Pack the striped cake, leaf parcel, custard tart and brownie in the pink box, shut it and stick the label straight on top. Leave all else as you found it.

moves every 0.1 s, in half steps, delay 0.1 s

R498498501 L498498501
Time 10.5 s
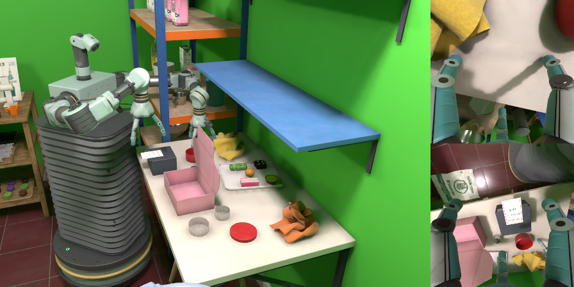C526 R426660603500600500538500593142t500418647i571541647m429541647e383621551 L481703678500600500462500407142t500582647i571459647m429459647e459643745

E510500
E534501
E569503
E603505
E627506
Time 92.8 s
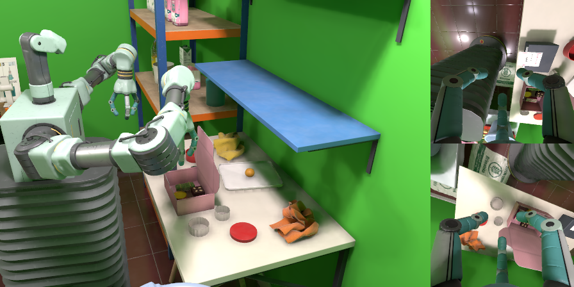C526 R473632506500600500482500598058t500463646i532518647m468518646e464593439 L407640610493599491563512577058t500537647i532481646m468482646e372607668

L500496496 B493510563
B494508553
B496506542
B497504531
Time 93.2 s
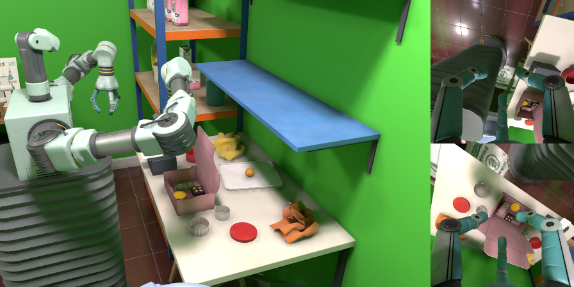C526 R469632532500600500463500593058t500463646i532518647m468518646e473593462 L384640621495599490546512588058t500537647i532481646m468482646e342607671

B498503519
hold
hold
hold
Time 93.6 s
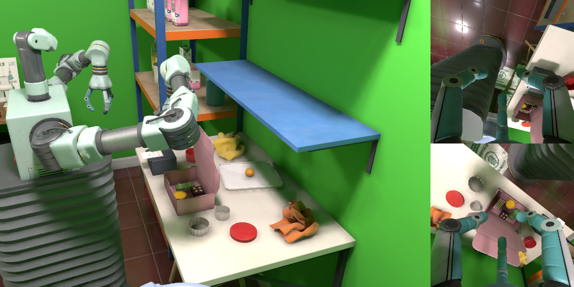C526 R468632537500600500459500591058t500463646i532518647m468518646e476593470 L379640623495599490542511590058t500537647i532481646m468482646e332607670

hold
hold
hold
E496501
E477506
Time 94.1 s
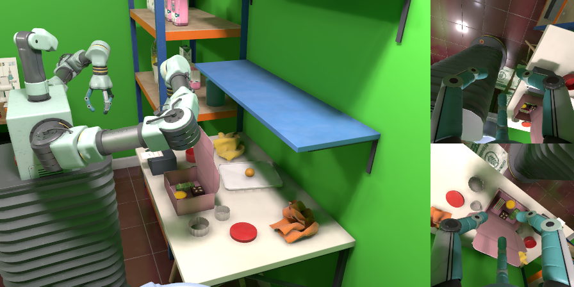C526 R468632537500600500459500591058t500463646i532518647m468518646e476593470 L379640623495599490542512590058t500537647i532481646m468482646e332607670

E447513
E411522
E380530
E359536
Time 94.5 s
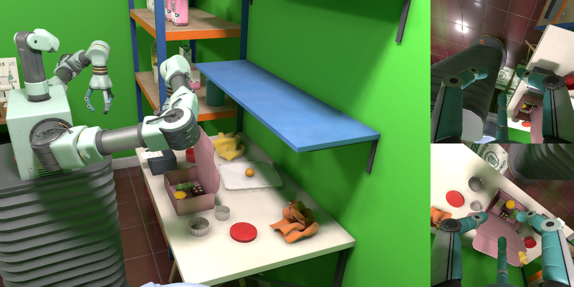C526 R468632537500600500459500591058t500463646i532518647m468518646e476593470 L379640623495599490542511590058t500537647i532481646m468482646e332607670

E352538
E360536
E382530
E416521
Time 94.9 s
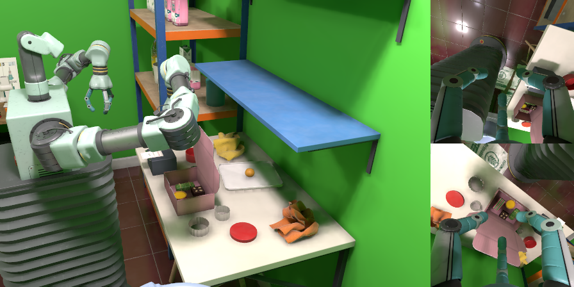C526 R468632537500600500459500591058t500463646i532518647m468518646e476593470 L379640623495599490542511590058t500537647i532481646m468482646e332607670

hold
hold
hold
hold
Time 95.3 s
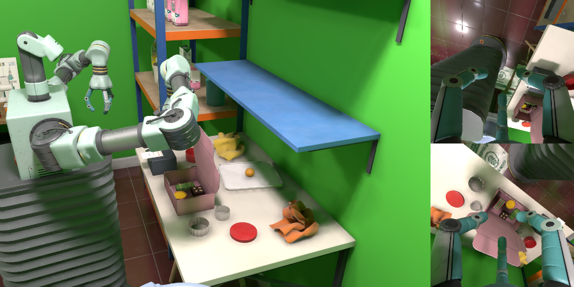C526 R468632537500600500459500591058t500463646i532518647m468518646e476593470 L379640622495599490542511590058t500537647i532481646m468482646e332607670

hold
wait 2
R501498496502498500500 L503498497498502500500
R503500497504494501500 L509498496496506499500
R508502494507484504500 L522500493491516496500
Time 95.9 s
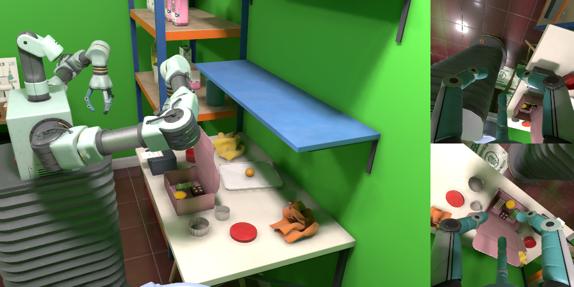C526 R468632537500600500458500591058t500463646i532518647m468518646e476593470 L380640622495599489543512590058t500537647i532481646m468482646e332607670

R513504491511472505500 L539502491485526492500
R519506488519456507500 L561504488477540486500
R526508486527442507500 L580506487470550480500
R533510484533432506500 L597506485464560472500
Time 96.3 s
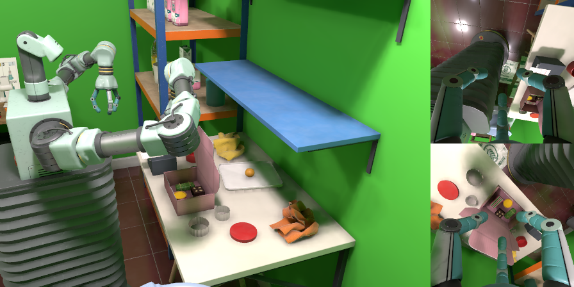C526 R470633536496600507443492582058t500463646i532518647m468518646e476596466 L387640621498598480558518580058t500537647i532481646m468482646e335608671

R536512480538424503500 L609508484461566468500
R538514481541422500500 L615510483460570461500
R538514481544420497500 L618510482462570455500
R539514483547422493500 L618512482461568449500
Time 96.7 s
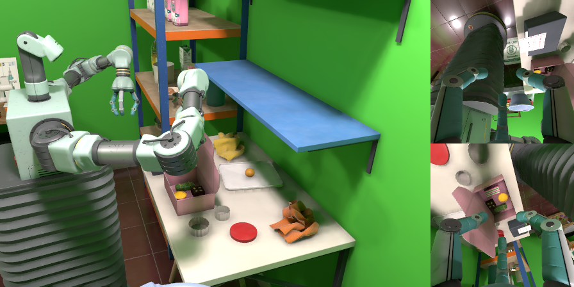C526 R476636534487596525414476546058t500463646i532518647m468518646e474603455 L406642618503590457586519546058t500537647i532481646m468482646e343612671

R537514483550422490500 L618510482462564445500
R537516483553424486500 L616512482463560441500
R537516484554426483500 L616512482464558439500
R539516485557430477500 L616512480465554434500
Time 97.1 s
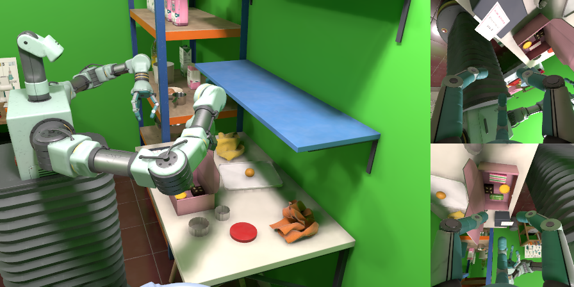C526 R483638532476586544403475495058t500463646i532518647m468518646e472611446 L426644614509576436600496508058t500537647i532481646m468482646e355620670

R538516487558432473500 L618512480466552432500
R538518487561436470500 L618512480467546426500
R538518489562438468500 L616514480467542424500
R538518489564444467500 L617514478468538420500
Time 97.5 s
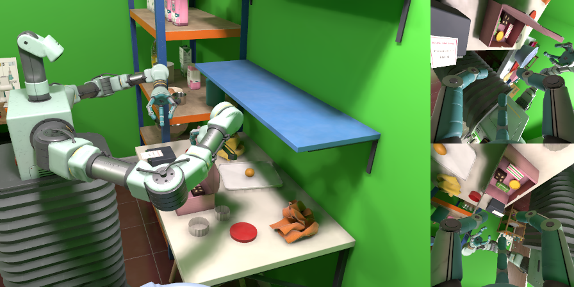C526 R490641530467573560412499453058t500463646i532518647m468518646e470619441 L447646610513556418588456484058t500537647i532481646m468482646e370629666

R537516491567446463500 L615514475468534420500
R537518493568450459500 L616514473469528418500
R538518495568454457500 L613514470471522419500
R538518497571458456500 L604514464473516425500
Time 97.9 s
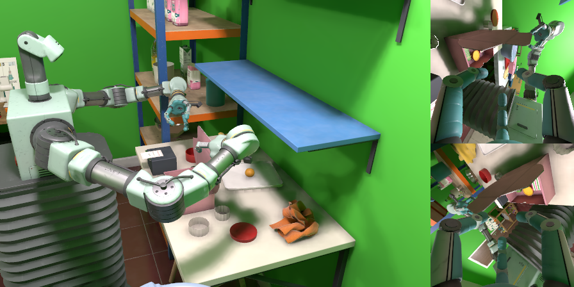C526 R496644529460554574434538435058t500463646i532518647m468518646e468627440 L468648606516532407555419481058t500537647i532481646m468482646e386638657

R537518499571462454500 L590512461479512435500
R534518502572468452500 L568510459484508451500
R533518506572474452500 L546506466490504467500
R528516511567478455500 L523502475494500482500
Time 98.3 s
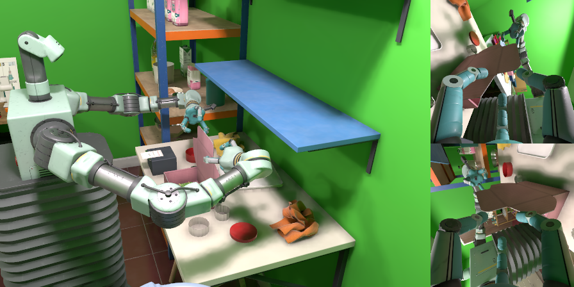C526 R503647529454533583463577448058t500463646i532518647m468518646e469634444 L483650599517513402521403490058t500537647i532481646m468482646e402643643

R522514518562484458500 L508498485498500491500
R513512524548488465500
R504510526537492474500
R497504522523496483500 L494498499
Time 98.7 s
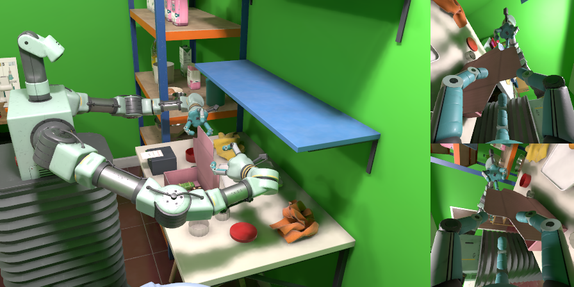C526 R508650532452515586487596476058t500463646i532518647m468518646e470641452 L486650597517511402515402492058t500537647i532481646m468482646e406644639

R494502517513498491500
R493498511
hold
hold
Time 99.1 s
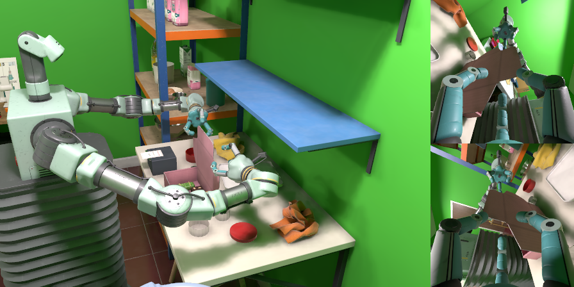C526 R508650535451511587493598484058t500463646i532518647m468518646e471643456 L486650597517511402515402492058t500537647i532481646m468482646e406644639

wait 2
R494498500
R493496504 L492496500
R491496504
R493496504
hold
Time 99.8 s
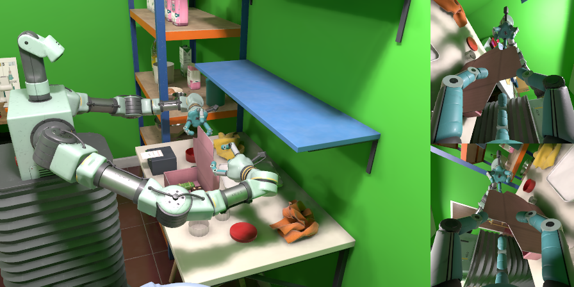C526 R507650535451511587493598484058t500463646i532518647m468518646e471643456 L485650597517511402516402492058t500537647i532481646m468482646e405644640

hold
R492496508 L496498491
R488498516 L499498481
R478500532 L503500464
R470500544 L504500451
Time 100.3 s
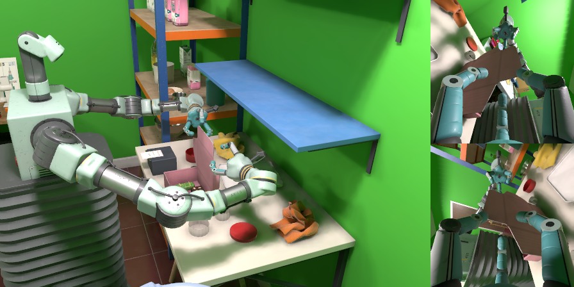C526 R506650537451511587493598484058t500463646i532518647m468518646e471644456 L485650595517511402515402492058t500537647i532481646m468482646e405644640

R467500551503500497500 L506502442501500496500
R467500549504498491500 L504502443502500490500
R470500538509496480500 L501498455508504477500
R475496525513492466500 L495496470513508464500
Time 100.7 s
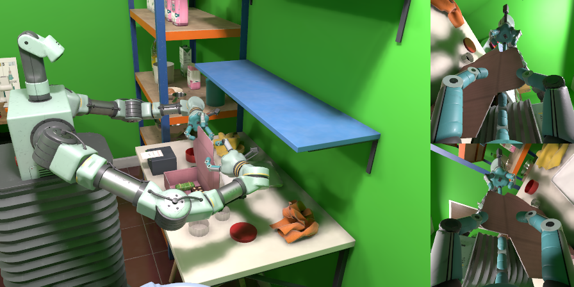C526 R502651545451511587496599485058t500463646i532518647m468518646e470647457 L487651586517511402512401491058t500537647i532481646m468482646e406647637

R479494511516490452500 L490492483518512451500
R483490502520488445500 L486492490520512445500m500499500
R482490498521490441500t500503500i495497499m505497499 L481490493523510442500t500496499i496502499m504502499
R479490495521492439500t500501500i499500500m501500500 L479492495523508440500t500499500i499501500m501500500
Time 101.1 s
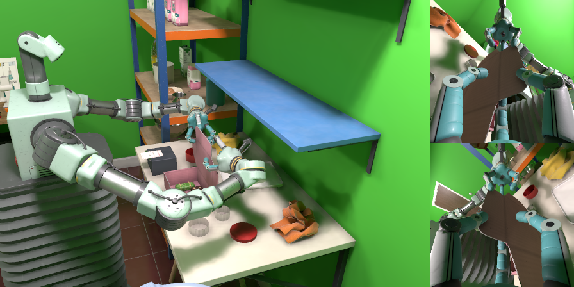C526 R499651547450516585519598493058t500463646i532518647m468518646e470647457 L486651583515516402488402482058t500537647i532481646m468482646e406647637

R475492494519496439500t500503499i496498499m504498499 L475492492525504440500t500496499i495503499m504502499
R473496493519500439500t500499500i501501500m499501500 L473496491525500440500t500501501i500500501m500500501
R475500492519506439500 L473502491525494442500
R477506492519510441500t500499501i502501501m499502501 L477506494523490442500i502499501
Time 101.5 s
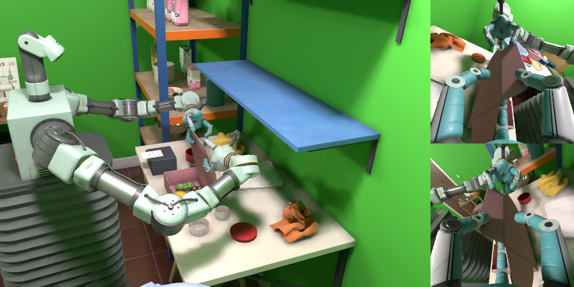C526 R495650546455524586556582507053t500465646i529517646m470516646e468648452 L482650582521525405452418468053t500535646i529483646m469484646e402648641

R481512493519514441500t500499501 L481514495523484442500m501498501
R485518494516518442500 L484520496524482444500m501497501
R491524496508522444500m501502500 L490526500530478454500
R495528495498524450500m501503500 L493530504535476466500m501496500
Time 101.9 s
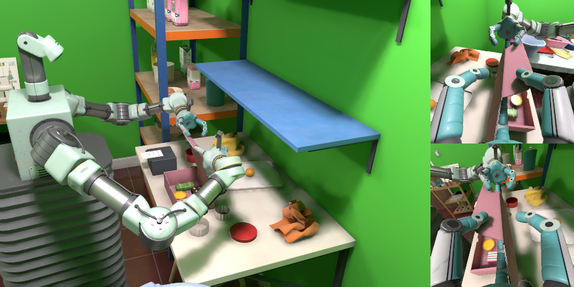C526 R493653545472528592582557508056t500464647i531518647m468517647e462652443 L480653581537528412432444453055t500536647i530483647m468484647e392655645

R502528490481524460500t500501500 L495532511541476484500
R505528487472522470500i499499500m501501500 L494530517540478498500t500498499i499501500m503500499
R507520487471518483500t500506498i494496498m506496498 L496520517532484506500t500494498i494503498m507504498
R505514489478512490500t500510497i489493496m511493496 L497514514521488507500t500490498i490505497m511507497
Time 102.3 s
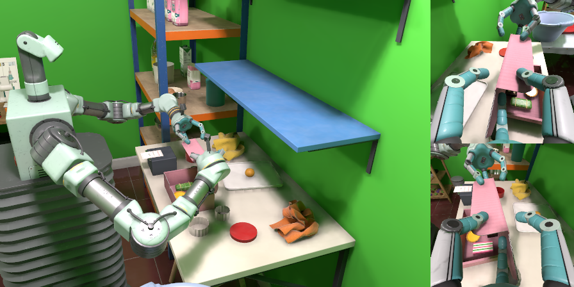C526 R494658543492541591593537491055t500464647i530517647m470518647e458651435 L480658583552542425434463434054t500537647i530483647m471482647e386655650

Rt500507498i492495498m508494498 L496506507511494505500t500493498i494503498m506504498
Rt500498501i504502502m496502502 L497502503t500501500i504498501m495498501
Rt500495502 L498498501502500500500t500503501i506497502
Rt500495502i506504502 Lt500503502
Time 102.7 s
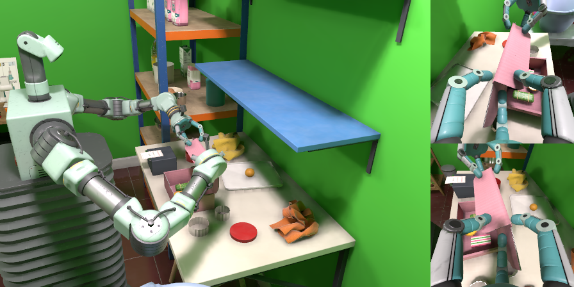C526 R495660542497548588593533485044t500468646i525514646m475515646e459648433 L480660585553548431438466429045t500532646i526485645m475485646e386651652

hold
hold
hold
R496492499494502499500 L496492499506498501500
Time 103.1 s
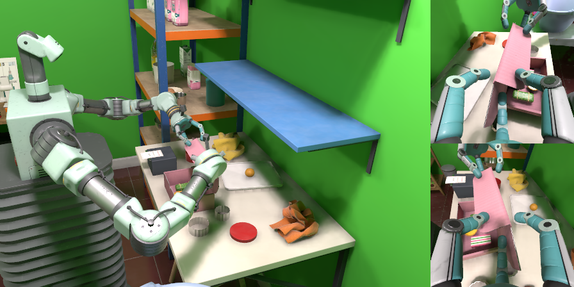C526 R495660542497548588593533485052t500465647i529517647m471517647e459648433 L480660585553548430438466429051t500535647i529484646m471483646e386651652

R494486499485504494500 L494486499515496506500
R493472496470506488500t500501500 L492472498530494512500t500500499
R491462496457508483500 L490462500544492515500t500499499
R495454495450506479500 L492454500554494516500
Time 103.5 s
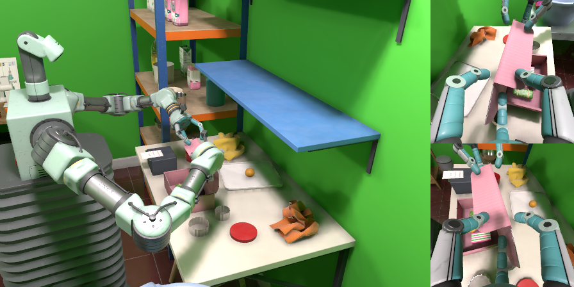C526 R494658542501557582594528480052t500465647i529517647m471517647e460644434 L479658584552557437441471425052t500535647i529484646m471483646e388647653

R499454496446502476500t500498499i503502500m498501500 L495454503556498516500t500502499i503498500m498498500
R504460499451496475500 L501462504554504514500t500502500
R508468502454492476500t500498500m497502500 L507470506549510512500t500504500i504498500m496498500
R512480503462488478500t500496500i504502500m496502500 L511480507541514508500t500504500i504498500m496498500
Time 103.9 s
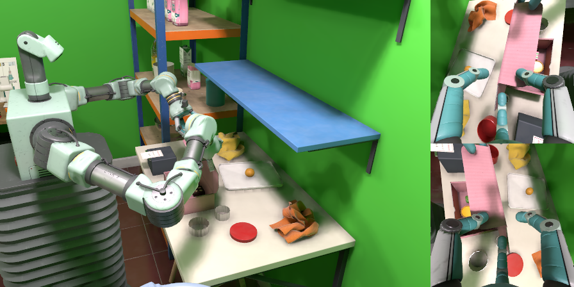C526 R495652540510578562596508474056t500464646i531518647m469518647e468630440 L479652586547578459443492418056t500536646i531482646m469482646e397627652

R511486505467484482500 L513486507535516507500t500505500i504498500m496498500
R511494507471482484500i502501500 L511494505532516506500t500506500i505497500m496498500
R509498506474484487500t500497500i503502500m497502500 L509500504530516505500t500505500i503498500
R506506508476486488500t500497500i503502500m497502500 L508506502528514505500t500504500
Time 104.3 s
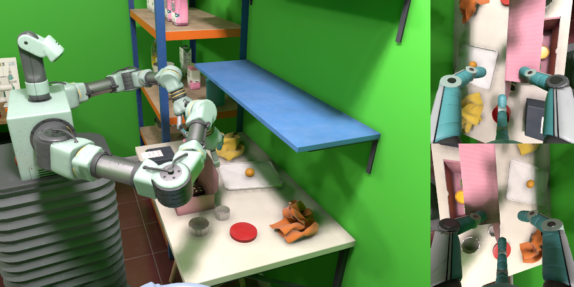C526 R498650541514587547598493482063t500460647i534520647m466520647e472621447 L481650587540587473436506424068t500543646i536479646m465479646e404615648

R505510505478488488500t500497500i503502500m497502500 L506512501525514506500t500505500i504498500m496497500
R502516507478488490500t500495500i504502500m495503500 L504516501523510508500t500505500
R503518505477492492500m497502500 L504518501520508509500t500505500i505497500m495497500
R503520503481498495500t500493500i506503500m494503500 L503520503516502508500t500505500i504497500m495498500
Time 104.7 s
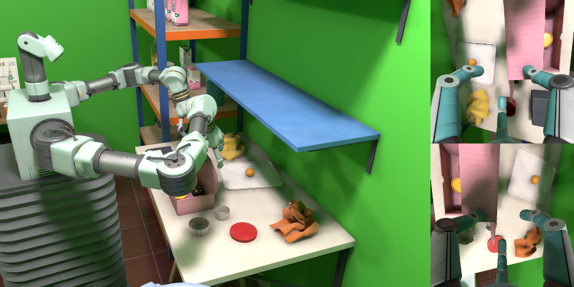C526 R499652541517591537599486490071t500456647i538522647m462522647e474616453 L482652587536592482430514430076t500548646i539478646m461477646e408609643

R504524501482504498500t500497500i502501500m498501500 L503522505514496510500t500501500i500499500m499500500
R504526499485510500500 L500526506510490511500t500494500i494503500m506504500
R503528497486516505500t500504500i496498500m504498500 L500526506507484512500t500488499i487508498m513508498
R503526497492520508500t500505500 L499526504500480510500t500483498i480512495m521512495
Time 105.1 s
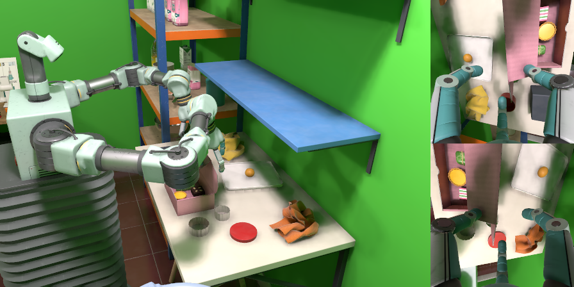C526 R500657541518595526598484490080t500451646i541524647m459524647e476614458 L483657588530595492430516430075t500548646i538478646m462478646e411607639

R498522500499524512500t500505500i496498500m504498500 L498524501493476511500t500482497i479513494m521512494
R492516500506528518500t500505500i496498500m504497500 L492518498484472508500t500484497i484509495m516509495
R485512500513530522500i494497499m505496499 L489512495478468507500t500495499i498501500m502502500
R482508500519534523500t500512498i484491496m516490496 L485508492472466505500t500497501i502499503m498501503
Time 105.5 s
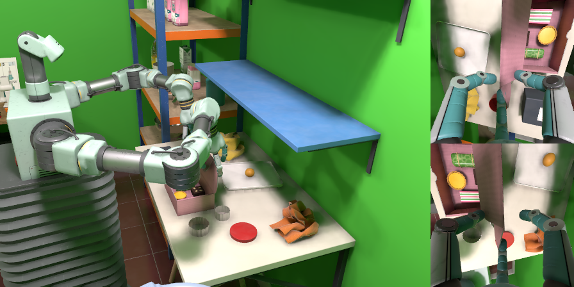C526 R500661541514596523597492476068t500458647i536521647m464522647e476616460 L483661588525597491440508420031t500531644i516491641m483488641e413609637

R480506499523536522500t500514497i482490495m518489495e496528491 L482508489468462502500i504498504e484554521
R476502498526540521500t500518495i479488492m521487492e488552472 L481504485465460500500t500500501i505497503m495499503
R471500499530542520500t500497501i505502502m496501502e484554463 L478500482464458495500t500501501i507496502m493498502
R468496502532538514500t500497502i506503504m495501503e482562465 L479496478466462489500t500503501i508495502m491497502
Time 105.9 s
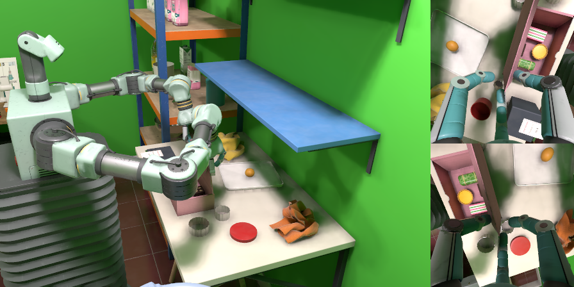C526 R497662541507594533590509456028t500472644i516509641m484512641e475621456 L480662586526594479459491409038t500531645i522488645m480485645e410616641

R468494506531532510500t500499501i504502503m496499502e482550467 L479496476470470486500t500500501i504498501m494500501
R473494508524520504500t500504499i496498499m502496499 L486494480478480488500t500500501i500500501m498503501
R482496508516512502500t500508498i492496497m506492498 L491496485488488491500t500496499i494503499m504507499
L496498491493494496500t500493497i489506496m511511496
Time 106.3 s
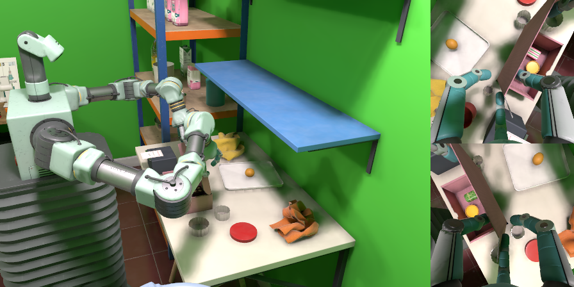C526 R492662541509588547580522444038t500470645i520512644m480518644e472630449 L478662583537588469474478406048t500532647i526485646m474480647e405625646

Rt500505499i497498499 Lt500491497i489506496m512512495
Rt500503500i501500501m500493500 Lt500502502i505497502m497503501
Rt500501501i503502503m498494501 Lt500505503
Rt500500501i504502502m497495501 L497496497t500505502m492501502
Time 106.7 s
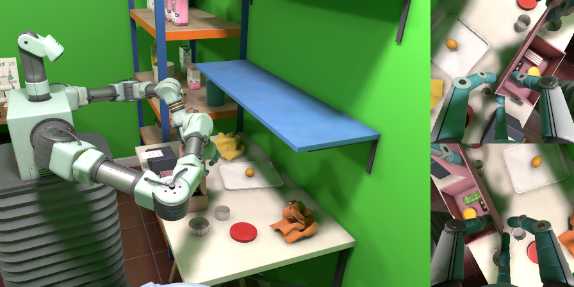C526 R492661542509587549579523443032t500472645i517510643m483517644e471632448 L478662582538587468476476406037t500528646i521488645m477483646e404627646

Rt500499501i504502502m496495501 Lt500502500m494503501
Rt500499500i503502501m495496501 Lm496504500
Rt500499500i503502501 Lm498505500
hold
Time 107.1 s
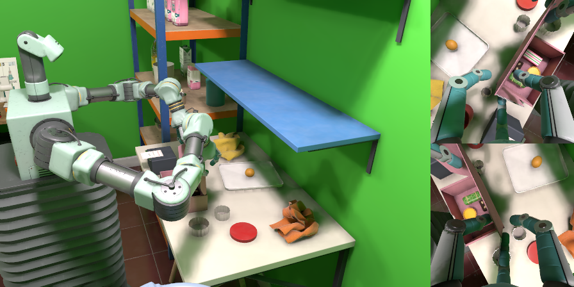C526 R492661542509587549579523444036t500471646i521512646m482517645e471632448 L478662582538587468476476406047t500531647i526485647m471483647e404627646

Rt500499500m496498501
Rt500497501i503502501m494500502 Lm501504499
R498500501498500501500t500494501i508504501m490502502
R499498498496500501500t500492500i510506500m487504501 Lm502504499
